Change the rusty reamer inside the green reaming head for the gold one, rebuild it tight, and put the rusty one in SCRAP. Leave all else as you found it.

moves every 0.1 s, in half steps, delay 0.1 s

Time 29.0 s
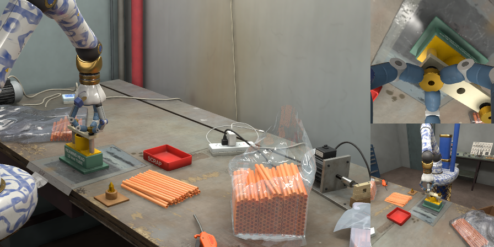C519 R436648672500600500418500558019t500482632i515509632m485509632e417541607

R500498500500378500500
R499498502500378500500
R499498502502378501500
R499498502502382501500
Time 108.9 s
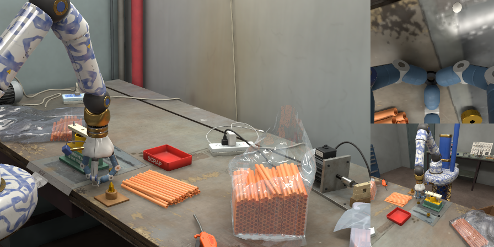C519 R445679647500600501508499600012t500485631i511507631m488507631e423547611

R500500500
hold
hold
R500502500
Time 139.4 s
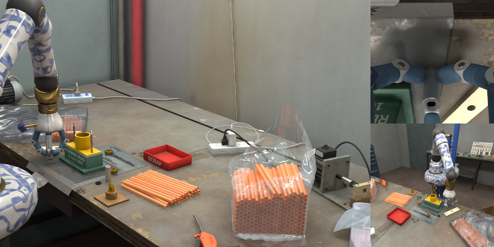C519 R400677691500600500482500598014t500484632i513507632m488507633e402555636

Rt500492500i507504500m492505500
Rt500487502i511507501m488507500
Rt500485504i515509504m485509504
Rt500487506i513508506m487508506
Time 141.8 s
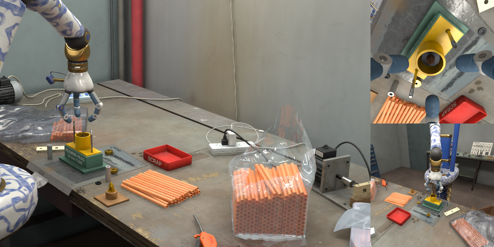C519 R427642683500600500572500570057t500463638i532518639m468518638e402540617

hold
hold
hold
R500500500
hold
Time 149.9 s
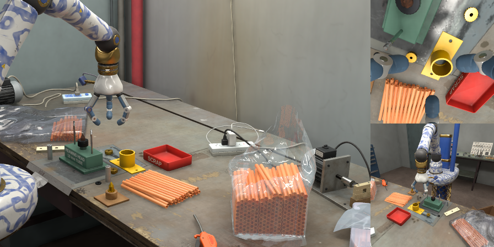C519 R446642681500600500582500557058t500463639i532519638m468519638e410544619

R411492505500516500500
R434508502499512502500
R458520501499508502500
R480518500
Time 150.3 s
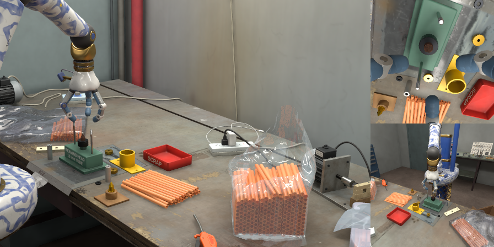C519 R429641682500600500588500548058t500463639i532519638m468519638e401539617

R494508499
hold
hold
hold
R500514500t500504496i495497494m505497494
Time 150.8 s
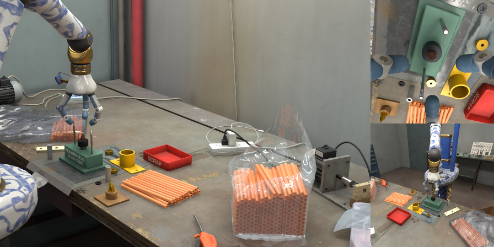C519 R428643682500600500588500547058t500463639i532519638m468519638e401540618

R500528500t500505494i491495494
R500538500i496498495
R500538500i497498498m504498498
R500540500i498499500m504498500
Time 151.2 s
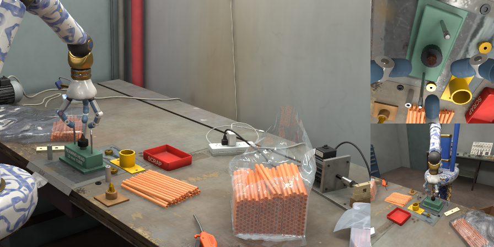C519 R428648682500600500588500547046t500468633i526515633m473516633e402541620

R500540500t500501500
R501540498t500503500
R501538498t500504500
R500534500
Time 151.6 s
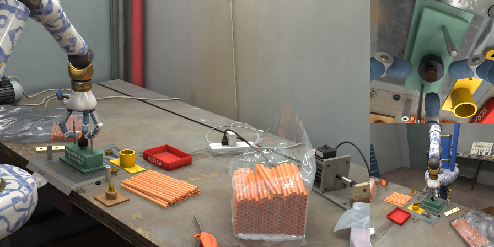C519 R428657682500600500588500547041t500469633i524514633m476514633e403544623

R500526500
R500514500t500502500
Rt500501500
R500500500
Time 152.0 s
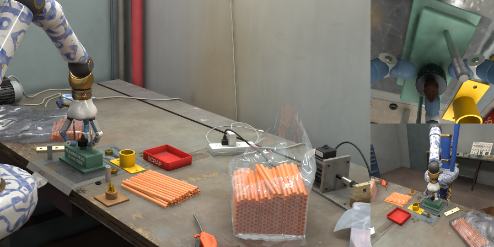C519 R428663682500600500588500547039t500472633i524514633m476514633e405547626

hold
hold
R500500500500498500500t500505500i495497500m505497500
hold
R500498500500498500500
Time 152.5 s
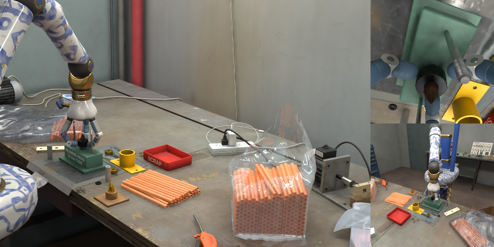C519 R428663682500600500588500548034t500475633i522513633m478513633e405547626

R500498500500496500500t500498500i495497500m505497500
R500500500500490500500i495497500m500500499
R500500500500480500500t500501499i497498498m504498498
R498500499500452500500t500507496i491495493m510494493
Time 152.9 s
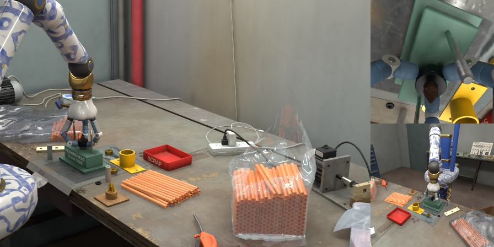C519 R428663682500600500585500553029t500475633i518510634m480511633e405547626

R498500499500428500500t500512494i486492489m516491489
R498498499500446500500i486491489
R500498500500478500500t500511494i485490489m517491488
Rt500509495i487491490m516492490
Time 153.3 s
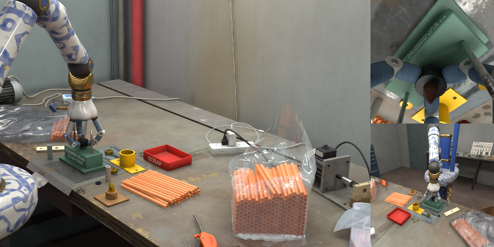C519 R428663682500600500560500580025t500478632i516511632m482510632e408547624

Rt500508496i488492492m514493491
Rt500507496i490492493m513494492
hold
Rm513495492
hold
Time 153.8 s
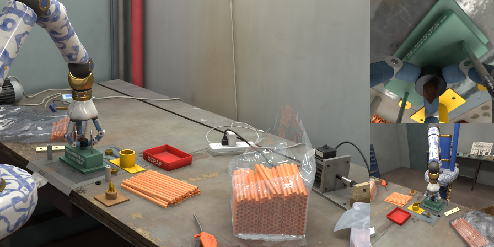C519 R428663682500600500560500580025t500478632i516510632m482510632e408547624

R499496497
hold
hold
Rt500506497i491494494m511495494
R498496499500504500500t500502499i497498498m504498498
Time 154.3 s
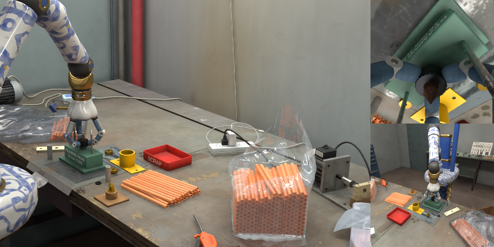C519 R428663682500600500560500580025t500478632i517510632m482510632e408547624

R498496499500516500500t500499500i501500500m499500500
R500496500500526500500t500498500i501500500m499500500
R500496500500528500500t500498500i501501500m499500500
R500498500500524500500t500498499i501501499m498501499
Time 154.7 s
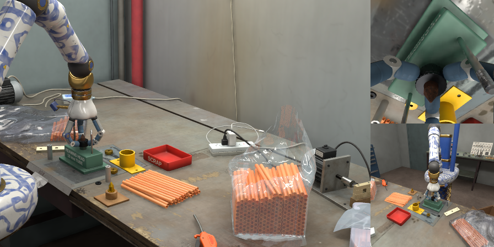C519 R428662682500600500570500572029t500476632i519511633m480512633e407547625

R501498498500514500500t500495499i506504499m495503499
Rt500493501i509505500m491505499
Rt500495501i507504500m494503500
hold
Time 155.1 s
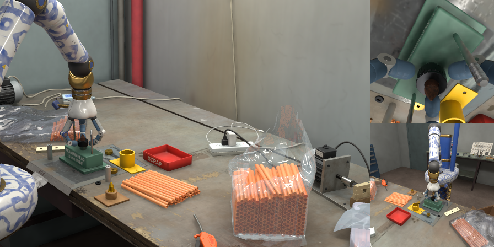C519 R428662682500600500576500565043t500470632i525515632m474515632e406547625

hold
hold
R494502524
R491502544
R501502546
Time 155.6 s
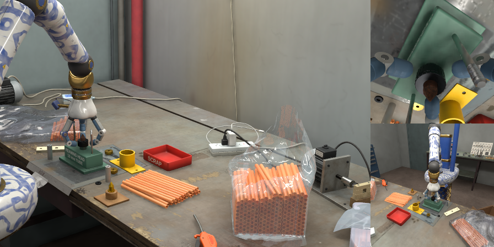C519 R428662683500600500576500565046t500469632i527516632m473515632e406547626

R513500534
R517500516
R512500499
R503500477
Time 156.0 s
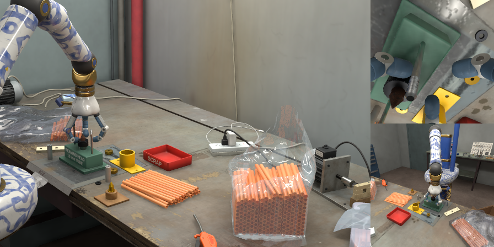C519 R429662691500600499576500566046t500469632i527516632m473515632e407552630

R498498464
R510498458
R528500460500500500500
R538500477t500502500
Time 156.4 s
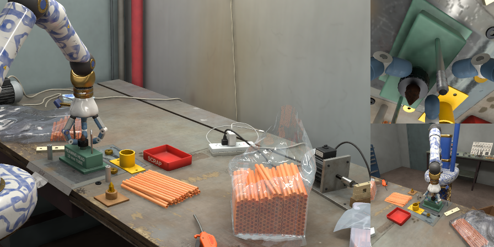C519 R429662686500600500576500565048t500467633i527516632m473515632e407549627

R541500492
R524500491t500505499
R501500487t500506498
R469498495t500504498
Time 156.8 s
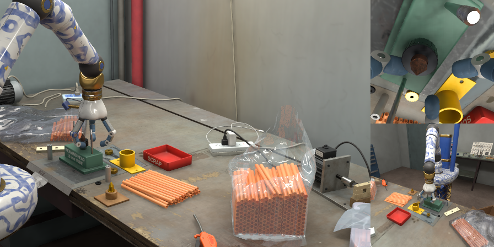C519 R436662682500600500576500565048t500467633i527516632m473515632e410548625

R450500515t500500499
R456500540t500499500
R477500553
R504500541t500499501
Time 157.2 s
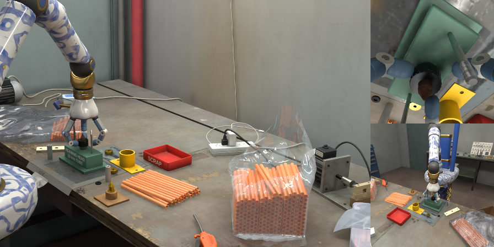C519 R428662685500600500576500565046t500469632i527516632m473515632e406548626

R519500517
R512500488
R501500468
R510498458
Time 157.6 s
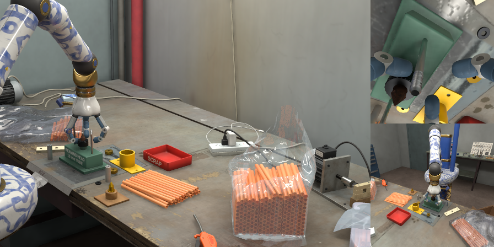C519 R429662689500600500576500565047t500468633i527516632m473515632e407551629

R527498464
R537500479t500502499
R541500492t500504498
R526500492t500506498
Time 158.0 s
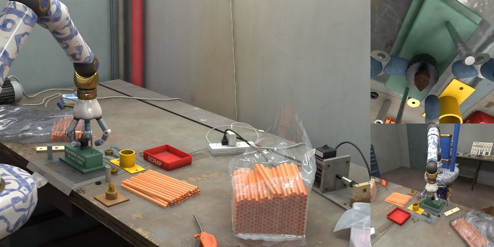C519 R433662683500600500576500565049t500464634i527516632m473515632e408548625

R502500486
R467498494t500505498
R448498514t500501500
R456500540t500499501
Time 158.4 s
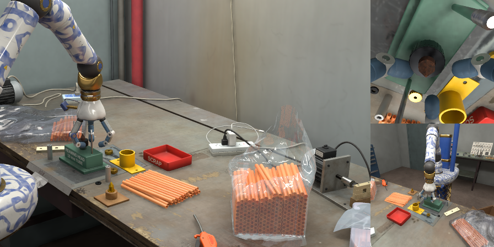C519 R433662681500600500576500565045t500470632i527516632m473515632e409547624

R479500554t500498501e499522528
R504502541
R519500517
R514498489
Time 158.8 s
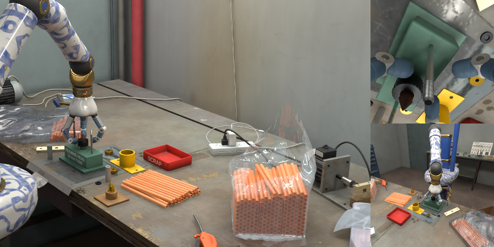C519 R428662690500600500576500565046t500469633i527516632m473515632e407551629

R500498470
R510500458
R526500461
R540500478
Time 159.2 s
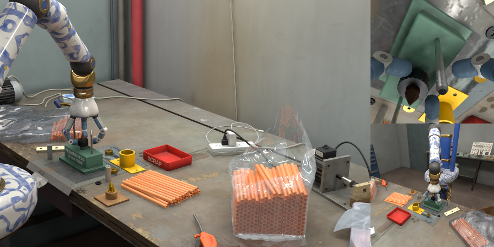C519 R429662686500600500576500565048t500467633i527516632m473515632e408549627

R541500492t500504499
R528500491
R508500486t500507497
R484498486t500505498
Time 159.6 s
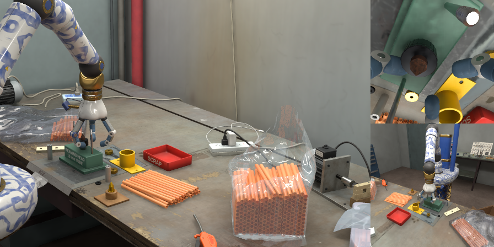C519 R436663682500600500576500565048t500467633i527516632m473515632e411549625

R467498494t500501500
R461500505t500498501
R465500511
R478498510
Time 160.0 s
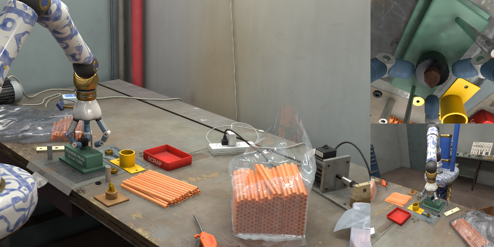C519 R431662681500600500576500565046t500470632i527516632m473515632e408547624

hold
hold
R501500498
hold
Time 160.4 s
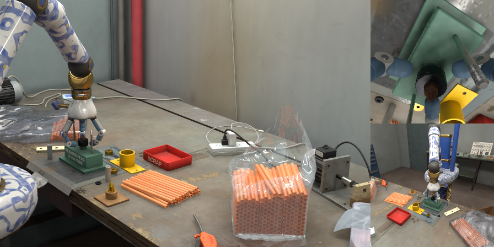C519 R428662682500600500576500565046t500469633i527516632m473515632e407547625

hold
R496500524
R493500545
R501502546
R513500534
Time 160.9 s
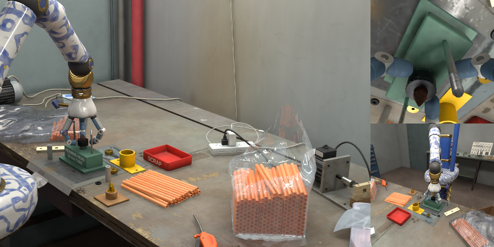C519 R427662686500600500576500565047t500469633i527516632m473515632e407549627

R518500514
R512500497
R503500479
R497498466
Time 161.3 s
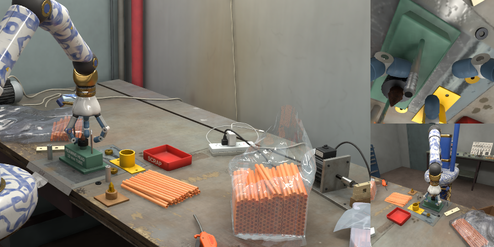C519 R430662690500600500576500565047t500468633i527516632m473515632e408551629

R508498458
R526500461
R538500477
R541500492t500504499
